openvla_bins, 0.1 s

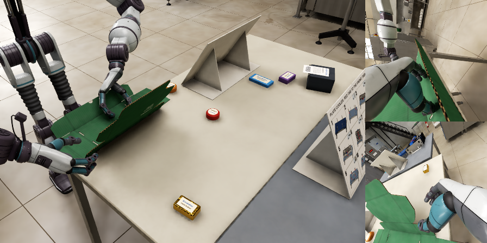R -317 92 997, 42 -15 89, 72 66 -22, 59, tips 22 18 154, 30 97 155, 6 98 154. L -267 -54 1322, 50 87 6, 68 -43 59, 82, tips 21 -6 153, 30 -109 155, 6 -109 155. Base. Camera 1618, 0 -77 -63

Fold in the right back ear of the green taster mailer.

133 138 137 115 136 118 90 128 131 128 128 125 128 128 125 128 128 128 128 128 128 128 180 128 128 128 128 128 128 128 128 128 128 128 128
